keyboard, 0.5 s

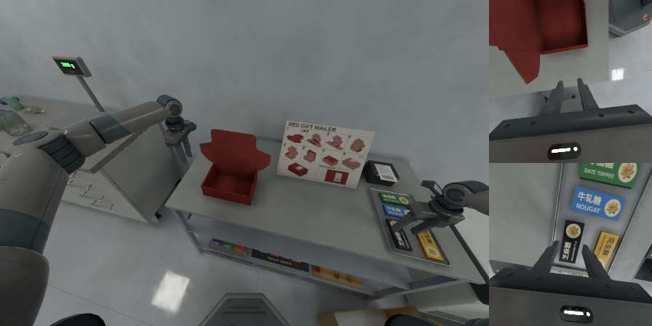R 653 664 274, 0 100 0, 98 0 -19, 60. L -275 536 565, 0 100 0, -26 0 -97, 36. Base. Head 0 45. Camera 718, 0 71 70, 100 0 0

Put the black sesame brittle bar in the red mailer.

R> a1 r1 w1
